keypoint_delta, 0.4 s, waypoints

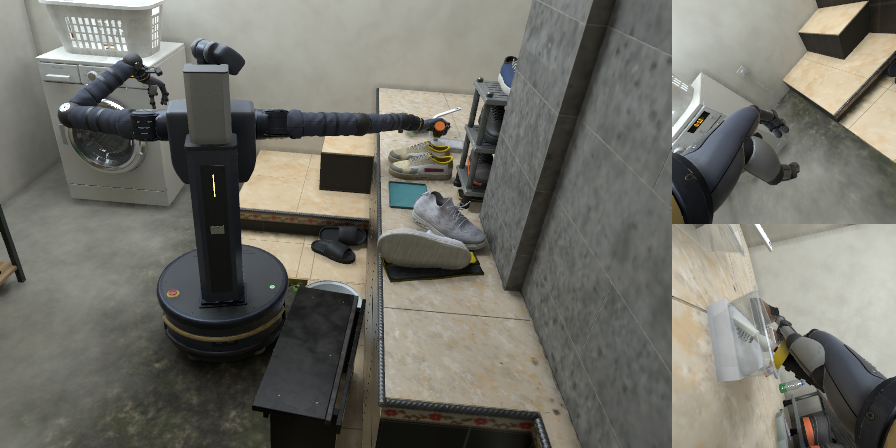R 543 824 2104, 74 61 -27, 63 -49 61, 0, tips 66 96 78, 21 46 90, 5 41 84, -11 40 80, -29 45 71. L -713 728 2074, 0 100 0, -33 0 -94, 50, tips 15 -14 124, 23 -79 125, 6 -79 125, -10 -40 66, -22 -39 60. Base. Camera 1564, 3 53 85, 100 -6 0

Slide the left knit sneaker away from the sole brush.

R494461493500500499500500499t498499502i500498495m500500493r500500495l500500498 L500500500501500504498500495t500499500i500500500m500500500r500500500l500500500 B500500500
